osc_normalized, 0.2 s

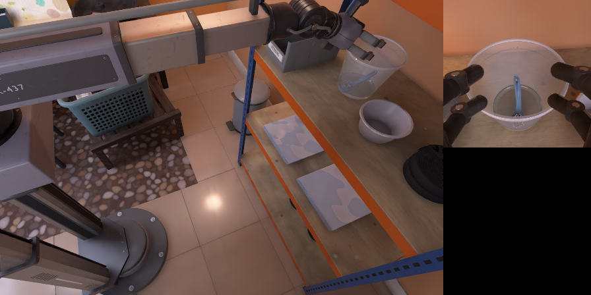R 1006 -63 199, 90 -6 -42, -6 -100 0, 64, tips 19 -40 142, 18 41 142, -18 41 142, -18 -41 142. Camera 398 -491 601, 21 51 -83, 92 -38 0

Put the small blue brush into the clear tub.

[-0.271, 0.017, 0.025, -0.005, -0.032, 0.000, -0.03, 0.000, 0.000, 0.000, 0.000, 0.000, 0.000, 0.000, 0.000, 0.000, 0.000, 0.000, 0.000]
